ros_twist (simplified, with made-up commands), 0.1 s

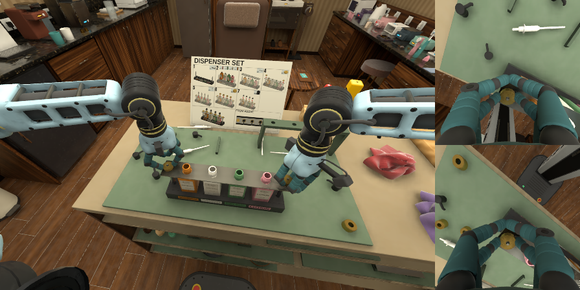R 373 -159 151, -7 -6 -100, -61 79 0, 0, tips 19 -8 127, 19 4 125, -19 18 131, -19 -18 131. L 406 197 152, 8 5 -100, 44 -90 -1, 0, tips 19 8 126, 19 -3 125, -19 -18 130, -19 18 131. Base. Camera 133 10 546, 66 9 -75, 13 -99 0

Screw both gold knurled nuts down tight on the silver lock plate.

right_twist: {linear: {x: 0.000, y: 0.000, z: 0.000}, angular: {x: 0.00, y: 0.00, z: 0.00}}
right_gripper: {position: 0.000}
right_thumb: {thumb_x: 0.000, thumb_y: 0.000, thumb_z: 0.000}
right_index: {index_x: 0.000, index_y: 0.000, index_z: 0.000}
right_middle: {middle_x: 0.000, middle_y: 0.000, middle_z: 0.000}
right_ring: {ring_x: 0.000, ring_y: 0.000, ring_z: 0.000}
left_twist: {linear: {x: 0.005, y: -0.011, z: 0.000}, angular: {x: 0.00, y: -0.01, z: -0.59}}
left_gripper: {position: 0.000}
left_thumb: {thumb_x: 0.000, thumb_y: 0.000, thumb_z: 0.000}
left_index: {index_x: 0.000, index_y: 0.000, index_z: 0.000}
left_middle: {middle_x: 0.000, middle_y: 0.000, middle_z: 0.000}
left_ring: {ring_x: 0.000, ring_y: 0.000, ring_z: 0.000}
cmd_vel: {linear: {x: 0.000, y: 0.000}, angular: {z: 0.00}}
